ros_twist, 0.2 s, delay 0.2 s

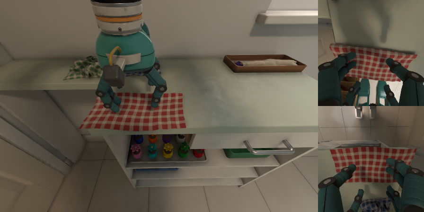R 392 54 863, 6 2 -100, -5 100 2, 70, tips 0 -44 146, 12 43 147, -12 43 147. L 485 68 861, -6 2 -100, 5 -100 -2, 70, tips 0 44 145, 12 -43 147, -12 -43 147. Base. Head 0 44. Camera 190 0 1046, 72 0 -69, 0 -100 0

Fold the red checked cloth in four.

right_twist: {linear: {x: 0.000, y: 0.010, z: -0.027}, angular: {x: 0.00, y: 0.00, z: -0.08}}
right_gripper: {position: 0.073}
right_thumb: {thumb_x: 0.000, thumb_y: 0.000, thumb_z: 0.000}
right_index: {index_x: 0.000, index_y: 0.000, index_z: 0.000}
right_middle: {middle_x: 0.000, middle_y: 0.000, middle_z: 0.000}
left_twist: {linear: {x: 0.005, y: -0.002, z: -0.027}, angular: {x: 0.05, y: 0.01, z: -0.07}}
left_gripper: {position: 0.074}
left_thumb: {thumb_x: 0.000, thumb_y: 0.000, thumb_z: 0.000}
left_index: {index_x: 0.000, index_y: 0.000, index_z: 0.000}
left_middle: {middle_x: 0.000, middle_y: 0.000, middle_z: 0.000}
cmd_vel: {linear: {x: 0.000, y: 0.000}, angular: {z: 0.00}}
head: {pan: 0.00, tilt: 0.00}
